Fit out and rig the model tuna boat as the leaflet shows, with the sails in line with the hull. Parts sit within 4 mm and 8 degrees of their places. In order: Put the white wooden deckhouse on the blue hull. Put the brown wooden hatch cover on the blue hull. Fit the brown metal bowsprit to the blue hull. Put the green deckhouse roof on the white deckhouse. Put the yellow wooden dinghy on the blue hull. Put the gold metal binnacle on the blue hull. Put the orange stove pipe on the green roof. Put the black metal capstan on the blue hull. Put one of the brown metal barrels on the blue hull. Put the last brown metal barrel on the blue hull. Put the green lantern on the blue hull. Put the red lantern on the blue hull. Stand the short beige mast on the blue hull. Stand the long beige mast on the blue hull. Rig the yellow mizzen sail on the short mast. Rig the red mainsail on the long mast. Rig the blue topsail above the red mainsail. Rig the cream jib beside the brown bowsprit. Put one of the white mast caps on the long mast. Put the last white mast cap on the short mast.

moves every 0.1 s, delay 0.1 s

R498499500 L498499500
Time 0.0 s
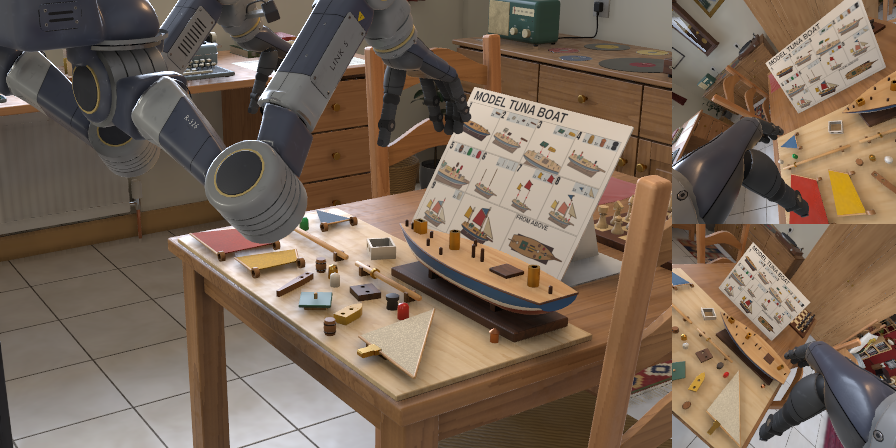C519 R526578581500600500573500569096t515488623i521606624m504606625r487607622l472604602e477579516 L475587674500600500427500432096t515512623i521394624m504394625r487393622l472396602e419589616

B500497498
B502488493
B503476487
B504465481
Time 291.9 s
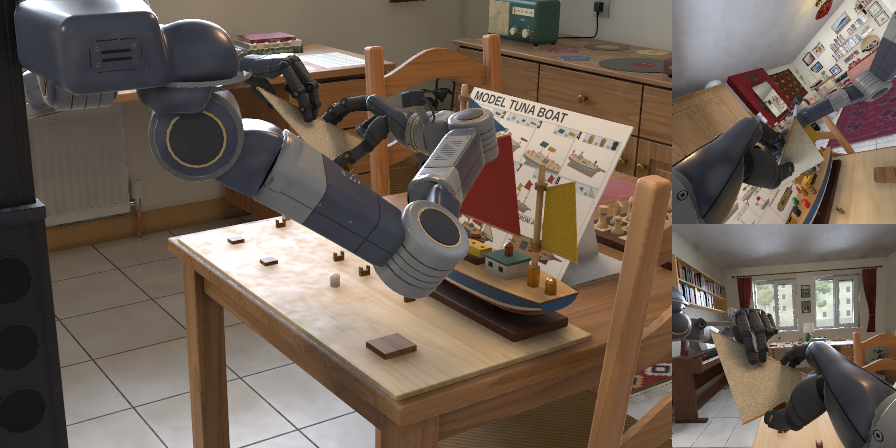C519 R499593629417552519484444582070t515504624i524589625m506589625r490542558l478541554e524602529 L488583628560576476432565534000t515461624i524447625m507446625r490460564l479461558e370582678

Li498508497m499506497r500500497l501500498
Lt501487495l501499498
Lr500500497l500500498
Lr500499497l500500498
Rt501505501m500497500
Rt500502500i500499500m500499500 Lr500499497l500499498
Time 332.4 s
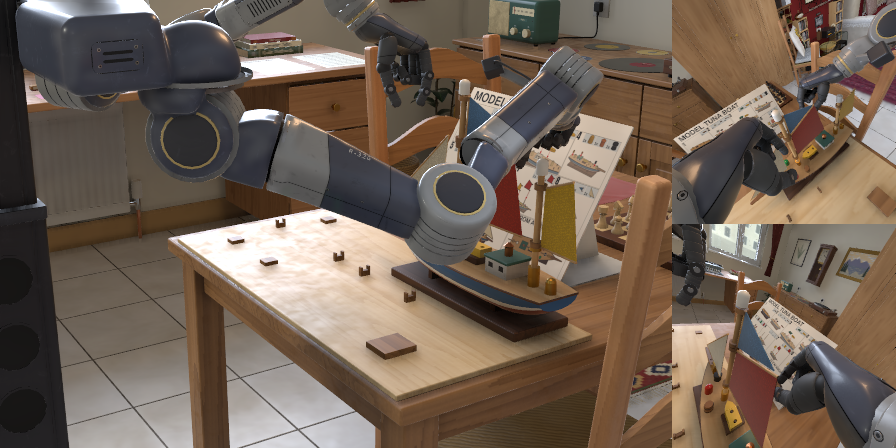C519 R571597618478591536535473590000t515536624i516557625m506543574r490540566l478539560e531587519 L528577632509595470404500471013t515473625i516433626m506457574r490460566l479461559e439562681

R493500494
R493500495
R493499495
R493499495
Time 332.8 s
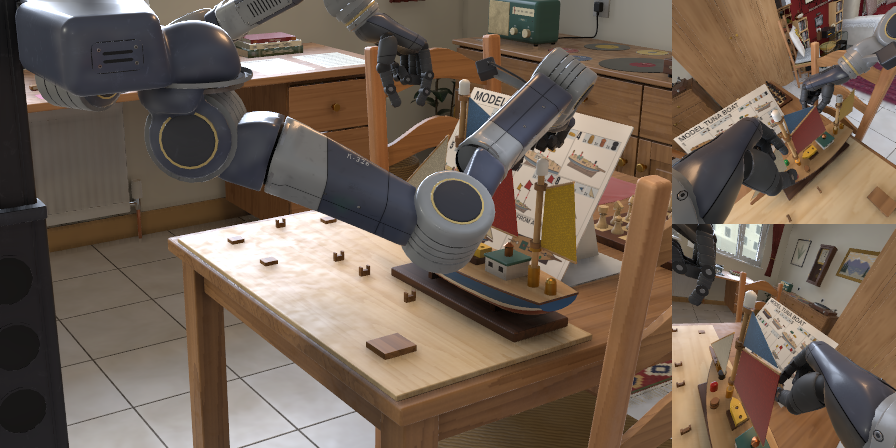C519 R568597616478591536535473590000t515536624i516557625m506543574r490540566l478539560e530589517 L528577631509595470404500471013t515473625i516433626m506457574r490460566l479461559e439562681

hold
hold
hold
R502498501
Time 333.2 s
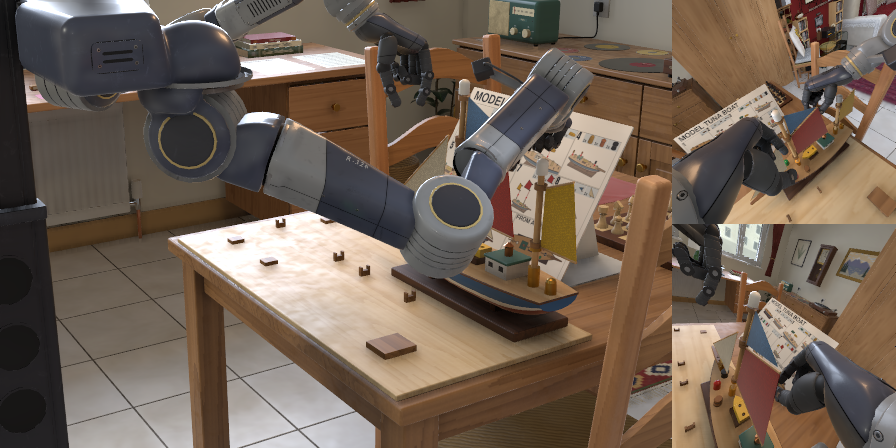C519 R567597615478591536535473590000t515536624i516557625m506543574r490540566l478539560e530590515 L528577632509595470404500471013t515473625i516433626m506457574r490460566l479461559e439562681

R506494501
R507486497
R506478492
R504475490e504484497
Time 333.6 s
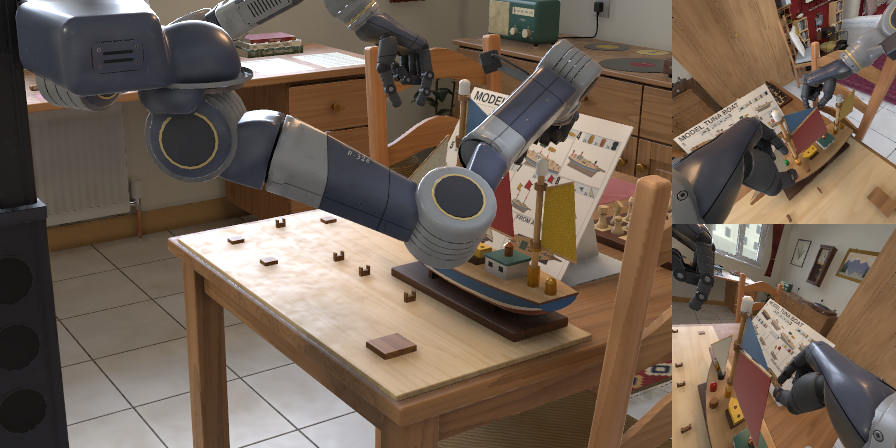C519 R570593614478591536535473590000t515536624i516557625m506543574r490540566l478539560e531588517 L528577632509595470404500471013t515473625i516433626m506457574r490460566l479461559e439562681

R503479491
R502488495
hold
hold
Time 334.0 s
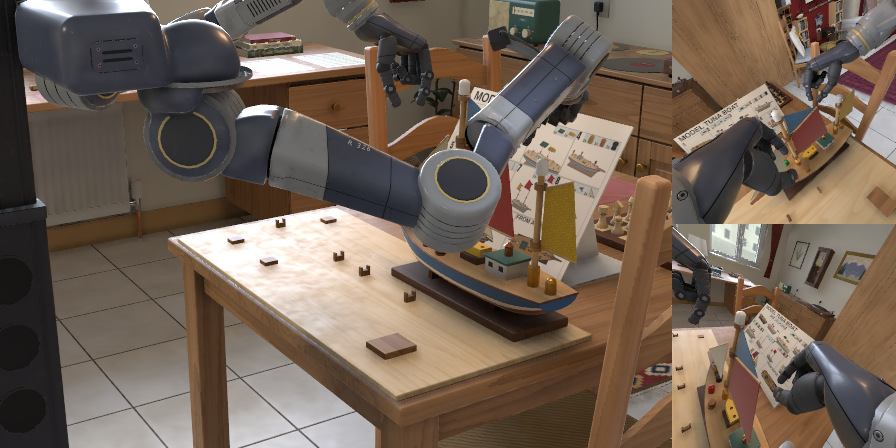C519 R572586611478591536535473590000t515536624i516557625m506543574r490540566l478539560e532582515 L527577631509595470404500471013t515473625i516433626m506457574r490460566l479461559e439561681

hold
R492496493500500499500t500498500i499502500 L489495503502499499500t499502500i499498500
R485492487499501497500t500495500i499505500 L479491506505499498500t499503500
R482490484499501496500 L473488507507499497500t500505500i500496500
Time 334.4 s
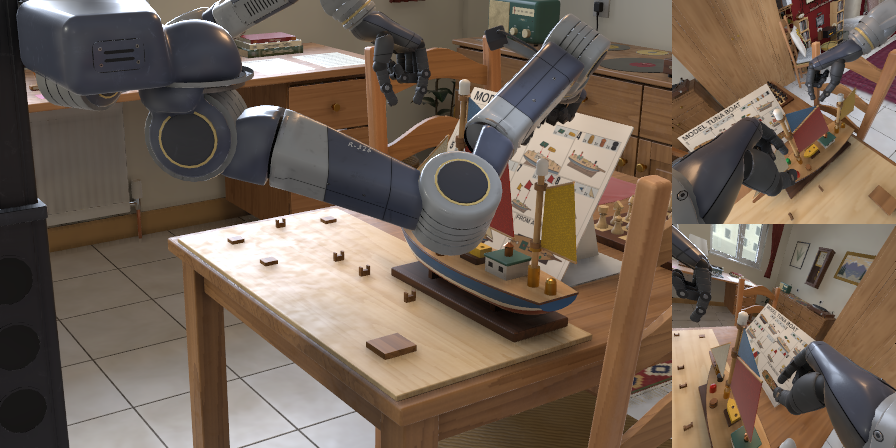C519 R570586610479591536535473590000t515535624i516558625m506543574r490540566l478539560e532583514 L525576633510595472404501471014t515474625i515432626m506457574r490460566l479461559e438561682

R482490484498501496500t500496500i499504500 L471488507508500497500t500502500i500498500
R483491484498501496500t500496500i499504500 L472488508508500497500t500505500i500495500
R483491484498501497500t500496500i499504500e496497483 L472489509508499497500t500502500i500498500e477491506
R484491484498501497500t500496500i500505500e496496483 L472488509507499497500t500506500i500494500e477490505
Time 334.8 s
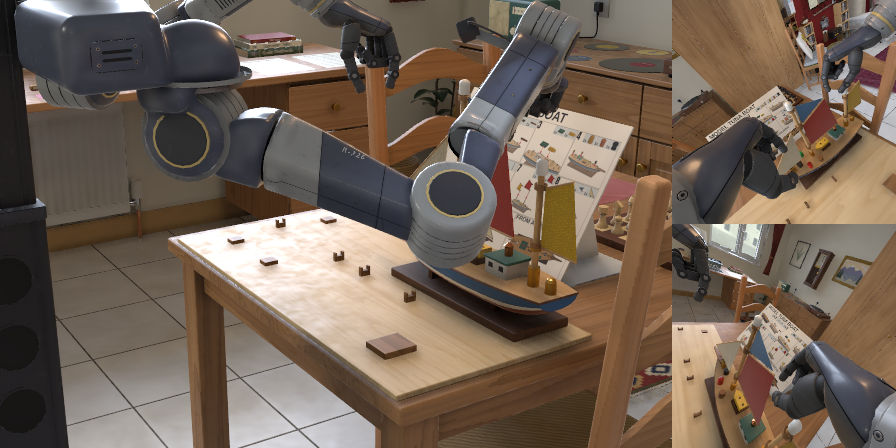C519 R563582603486593534535473590008t515530624i515563625m506544574r490540566l478539560e530584507 L513571637515597483405510470021t515478625i515428626m506456575r490460566l479461559e429558685

R483491484498501496500t500496500i500504500e496497485 L472488508507499498500t501502500i500498500
R482492484499501496500t500496500i500505500e495499485 L472488508508500498500t500506500i499494500
R482493483499501497500t500496500 L472488508508500497500t500502500i500498500
R483494483498501497500t500496500i499504500 L472489508507499497500t500507500i500494500
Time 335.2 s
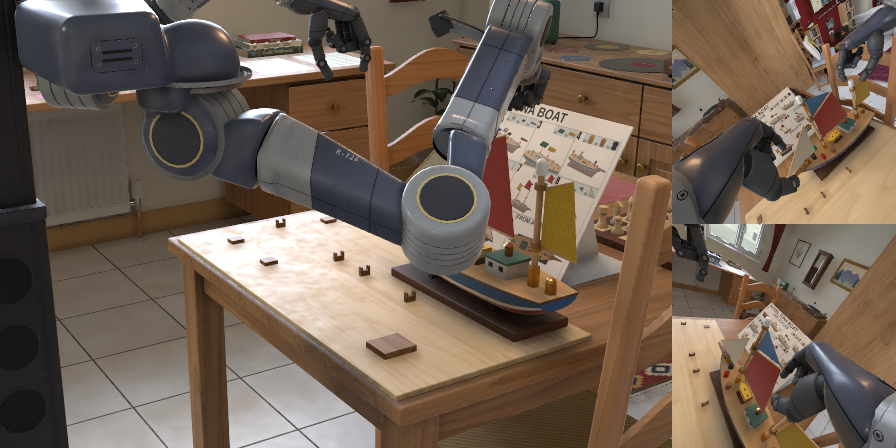C519 R556578596492594532535473590016t515525624i515569625m506544574r490540566l478539560e528583499 L502566641519598495406517471029t515483625i515423626m506456575r490460566l479461559e419554687

R483494484498501497500t501496500i500504500 L473489507507499497500t500502500i500499500
R482495484498500496500t500496500i500505500 L475490507507499498500t500506500i500494500e485502502
R482496483498501496500t500496500 L479492506506500498500e488504501
R482497483499501497500t500495500i500504500 L488495503503500499500i500496499e492502501
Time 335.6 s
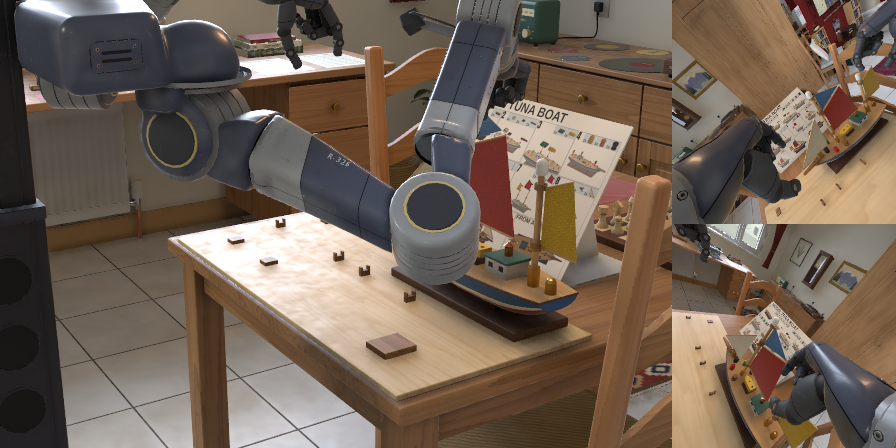C519 R549576589497596529535473590023t515520624i515574625m506543574r490540566l478539560e525583492 L491561645524597505407525472036t515488625i515418626m506456575r490460566l479461559e410554688

R482498483499501497500i500504500 L495498501e498500500
R482499483498501496500t500495500i500504500
R483499483498501496500i500503500
R482500482498501497500t500496500i500504500e490500486
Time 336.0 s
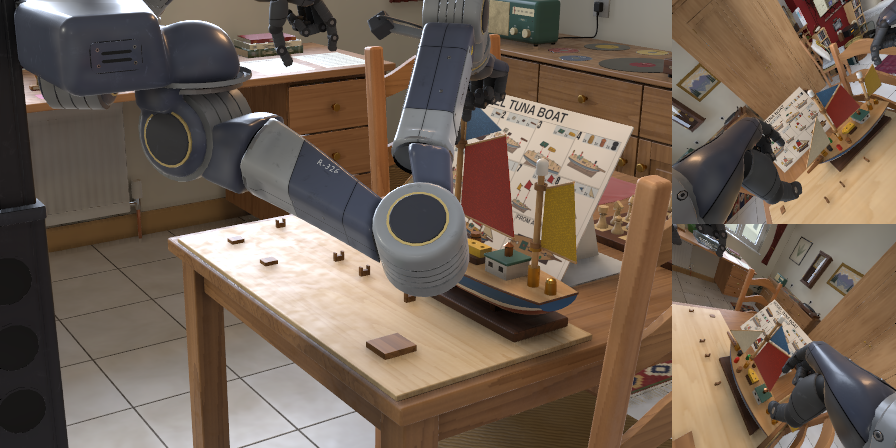C519 R541576581504596527535473590031t515515624i515579625m506543574r490540566l478539560e521583486 L489561645525597507407526472039t515490625i515415625m506456575r490460566l479461559e408554689

R482500483498501497500t500497500e489500484
R483499484498500497500t500496500i500504500
R485499486499500497500
R491500492
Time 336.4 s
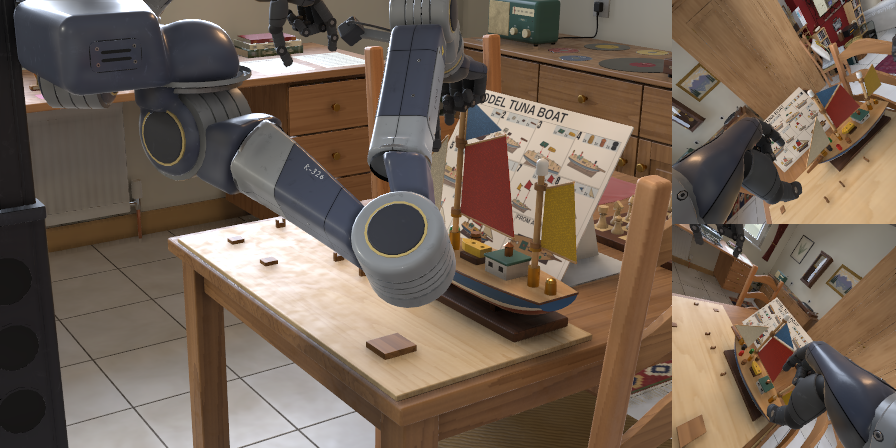C519 R535576574509597525535474590037t515511624i515583625m506543574r490540566l478539560e516584480 L489561645524597507407525472039t515490625i515415625m506456575r490460566l479461559e408554689

hold
hold
R499499500
hold
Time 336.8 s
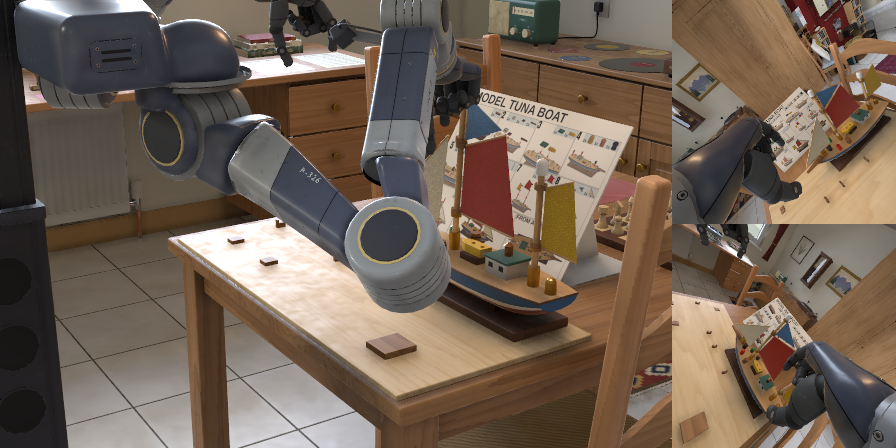C519 R533576573509596525535474590039t515510624i515584625m506543574r490540566l478539560e515585478 L489561645524597507407525472039t515490625i515415625m506456575r490460566l479461559e408554689

hold
hold
hold
hold
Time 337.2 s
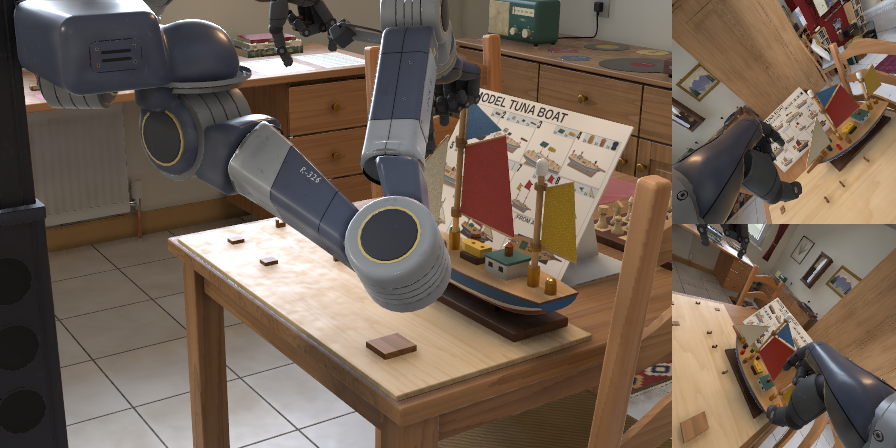C519 R533576573509596525535474590039t515510624i515584625m506543574r490540566l478539560e515584478 L489561645524597507407525472039t515490625i515415625m506456575r490460566l479461559e408554689

hold
hold
hold
hold
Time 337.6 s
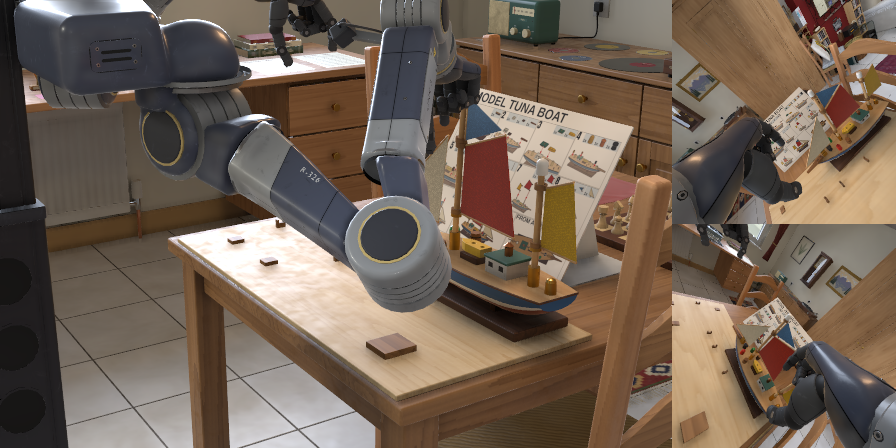C519 R533576573509596525535474590039t515510624i515584625m506543574r490540566l478539560e515584478 L489561645524597507407525472039t515490625i515415625m506456575r490460566l479461559e408554689

done
